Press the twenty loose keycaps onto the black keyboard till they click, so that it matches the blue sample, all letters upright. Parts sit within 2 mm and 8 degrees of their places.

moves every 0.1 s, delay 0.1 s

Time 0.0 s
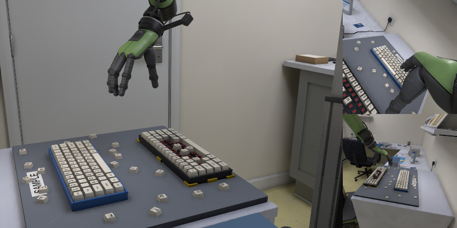C516 R481545471500600500434500425096t515488623i521606624m504606625r487607622e509437529

hold
B505500500
B518500500
B533500500
B543500500
R496503495 B543500500
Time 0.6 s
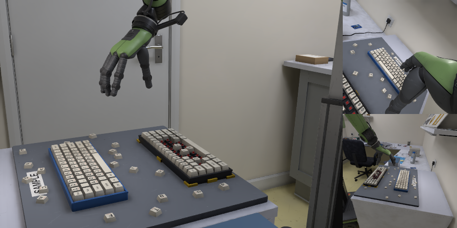C516 R471545460500600500434500425096t515488623i521606624m504606625r487607622e501437520

B535500500
B519500500
hold
hold
hold
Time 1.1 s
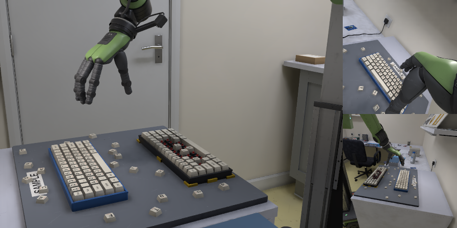C516 R467545455500600500434500425096t515488623i521606624m504606625r487607622e494437513

hold
hold
hold
hold
hold
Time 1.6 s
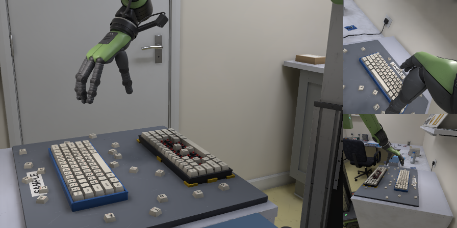C516 R467545455500600500434500425096t515488623i521606624m504606625r487607622e494437513

hold
hold
Rm500497500
Ri498500500m500480498r500487501
Ri496500500m501453483r500460494
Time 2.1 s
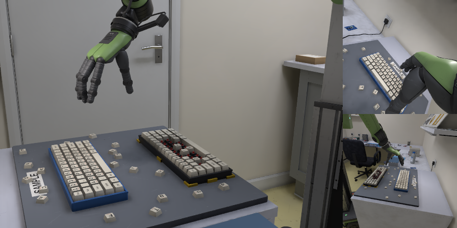C516 R467545455500600500434500425096t515488623i521606624m504599625r487603622e495437513

Ri495500500m502445459r502440468
Rm502463455r503451451
Ri498500500m501487469r503479455
hold
Rr500500492
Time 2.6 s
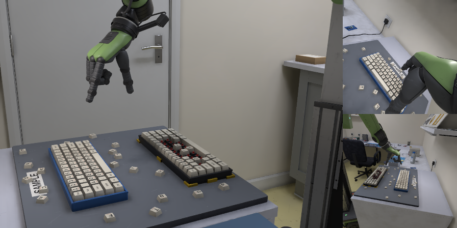C516 R467545455500600500434500425072t515488623i515605624m506544575r490540568e495437513

Rt500501500i500498500r500500498
Rt500510501i500490501r500500499
Rt500514501i500487501
Rt500513499i500485494
Rt500512493i500486487
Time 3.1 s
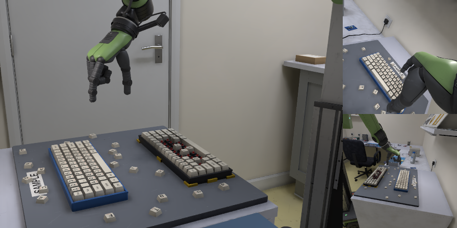C516 R467545455500600500434500425050t515502624i515590624m506544574r490540566e495437513

Rt500513485i500488484
Rt501510485i501490489
Rt501511490i501490496
Rt501511495i501490499
Rt501509498i501495500
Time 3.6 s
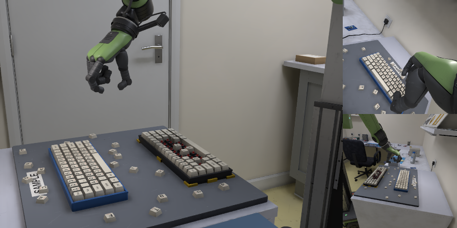C516 R467545455500600500434500425021t517521607i517570608m506544574r490540566e495437513

Rt500502500i500497500
Rt500499500
Rt500499500
Rt500502500
Rt500505499i501494498m500500499r500500499
